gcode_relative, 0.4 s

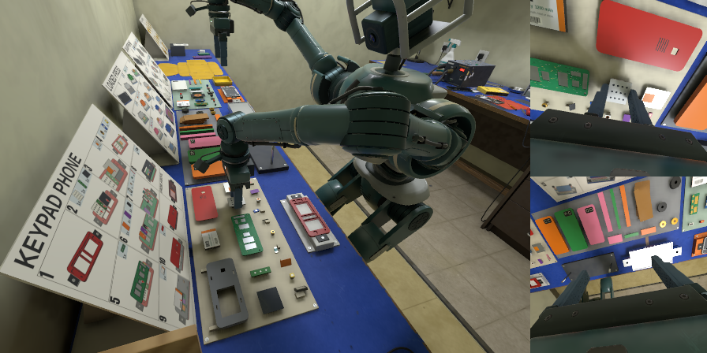R 433 -348 280, 0 0 -100, 0 -100 0, 110. L 476 83 21, -1 -1 -100, 2 -100 1, 35. Base. Camera 580 596 480, -27 -76 -59, -95 30 5

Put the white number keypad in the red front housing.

T2 G91 G1 X-0.1 Y-0.1 Z3.0 A0.0 B0.0 C0.0 S34.5
